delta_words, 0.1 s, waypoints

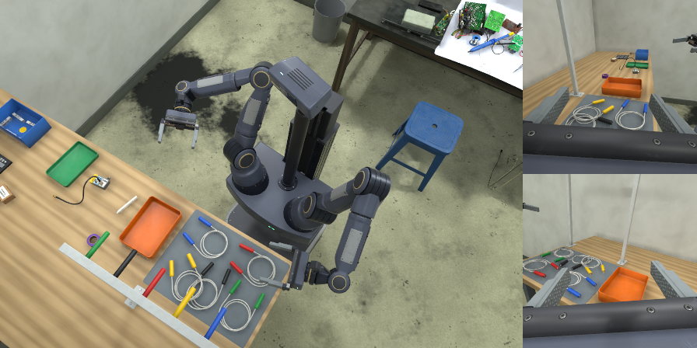R -261 1197 744, -7 7 -100, -98 -20 6, 110. L 71 1198 307, -96 7 26, 27 11 96, 110. Base. Camera 1443, 4 89 46, 100 -4 0

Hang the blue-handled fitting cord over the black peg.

R right 4 down 11 near 14 close 13 L right 0 B500500500
